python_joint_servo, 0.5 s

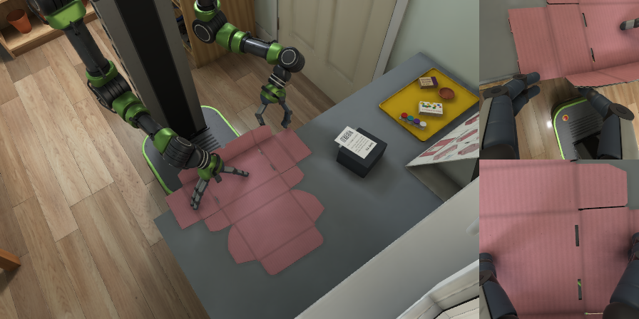R joints -11 -2 95 37 -66 85, 532 -88 720, 42 -3 -91, -2 -100 3, 126, tips 0 -104 126, 12 102 129, -12 103 128. L joints 22 -12 106 55 -104 49, 434 206 758, 43 -29 -86, -34 -93 14, 59, tips 0 38 145, 12 -37 147, -12 -37 147. Torso joints 584. Base. Camera 1076 -255 1845, -47 22 -86, 55 83 -9
right.servo_j([-0.189, -0.043, 1.651, 0.642, -1.146, 1.483])
right.gripper.move(0.126)
right.move_thumb(0.000, -0.104, 0.126)
right.move_index(0.012, 0.102, 0.129)
right.move_middle(-0.012, 0.103, 0.128)
left.servo_j([0.386, -0.203, 1.851, 0.968, -1.822, 0.847])
left.gripper.move(0.059)
left.move_thumb(0.000, 0.038, 0.145)
left.move_index(0.012, -0.037, 0.147)
left.move_middle(-0.012, -0.037, 0.147)
torso.move(0.584)
base.move(0.000, 0.000, 0.000)

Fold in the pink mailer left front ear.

right.servo_j([-0.185, -0.046, 1.623, 0.658, -1.135, 1.454])
right.move_thumb(0.000, -0.099, 0.130)
right.move_middle(-0.012, 0.094, 0.134)
left.servo_j([0.231, -0.012, 1.674, 1.105, -1.764, 1.306])
left.move_index(0.012, -0.038, 0.147)
left.move_middle(-0.012, -0.038, 0.147)
torso.move(0.583)
